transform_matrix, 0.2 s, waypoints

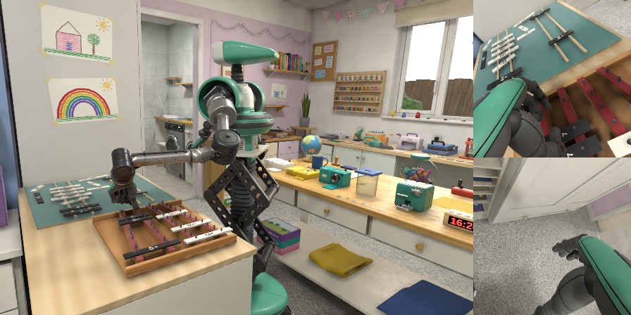R 316 -242 64, -24 -14 -96, 97 1 -24, 96, tips 15 -12 123, 21 106 124, 4 106 125, -13 107 122, -28 104 102. L 181 583 65, -13 -20 -97, -82 57 -1, 16, tips 17 -25 107, 17 -68 108, 7 -43 74, -10 -40 66, -21 -39 60. Base. Camera -434 1375 442, 30 -93 -20, -95 -31 3
right matrix: -0.046 0.971 -0.237 0.316 0.990 0.012 -0.141 -0.242 -0.134 -0.241 -0.961 0.064; gripper: 0.096; thumb: 0.015 -0.012 0.123; index: 0.021 0.106 0.124; middle: 0.004 0.106 0.125; ring: -0.013 0.107 0.122; little: -0.028 0.104 0.102
left matrix: -0.557 -0.821 -0.125 0.181 -0.797 0.571 -0.196 0.583 0.233 -0.010 -0.972 0.065; gripper: 0.016; thumb: 0.017 -0.025 0.107; index: 0.017 -0.068 0.108; middle: 0.007 -0.043 0.074; ring: -0.010 -0.040 0.066; little: -0.021 -0.039 0.060
base: 0.000 0.000 0.000

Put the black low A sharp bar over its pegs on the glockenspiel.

right matrix: -0.049 0.972 -0.230 0.316 0.989 0.016 -0.146 -0.242 -0.138 -0.234 -0.962 0.064
left matrix: -0.557 -0.821 -0.126 0.214 -0.797 0.571 -0.198 0.550 0.235 -0.010 -0.972 0.078; thumb: 0.018 -0.026 0.106; index: 0.017 -0.069 0.108; middle: 0.007 -0.044 0.073; ring: -0.010 -0.040 0.065
base: 0.000 0.000 -0.001
